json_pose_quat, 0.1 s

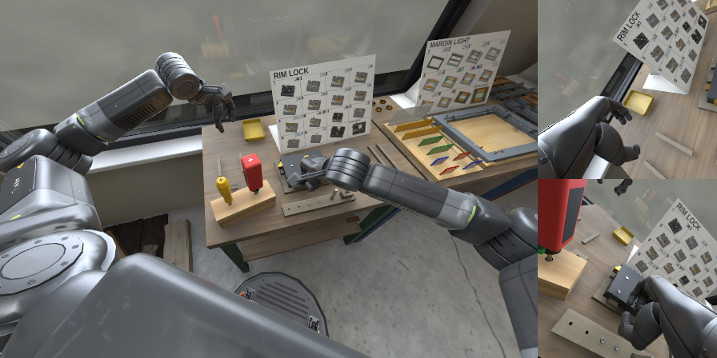R 439 43 78, 2 1 -100, 83 56 2, 4, tips 18 33 106, 18 61 108, 6 44 74, -10 40 66, -22 39 59. L 516 354 173, 0 0 -100, -100 -1 0, 46, tips 15 -17 124, 23 -77 125, 6 -77 126, -10 -40 66, -22 -39 59. Base. Head 21 51. Camera 98 29 557, 53 23 -81, 36 -93 -2
{"right": {"position": [0.439, 0.043, 0.078], "rotation": [0.006, 0.467, 0.884, 0.007], "gripper": 0.004, "thumb": [0.018, 0.033, 0.106], "index": [0.018, 0.061, 0.108], "middle": [0.006, 0.044, 0.074], "ring": [-0.010, 0.040, 0.066], "little": [-0.022, 0.039, 0.059]}, "left": {"position": [0.516, 0.354, 0.173], "rotation": [0.000, 0.709, -0.705, 0.001], "gripper": 0.046, "thumb": [0.015, -0.017, 0.124], "index": [0.023, -0.077, 0.125], "middle": [0.006, -0.077, 0.126], "ring": [-0.010, -0.040, 0.066], "little": [-0.022, -0.039, 0.059]}, "base": [0.000, 0.000, 0.000], "head": [0.366, 0.886]}

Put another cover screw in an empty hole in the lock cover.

{"right": {"position": [0.412, 0.021, 0.062], "rotation": [0.005, 0.467, 0.884, 0.004], "gripper": 0.005, "middle": [0.006, 0.043, 0.074], "little": [-0.021, 0.039, 0.059]}, "left": {"ring": [-0.010, -0.041, 0.066], "little": [-0.021, -0.040, 0.059]}}
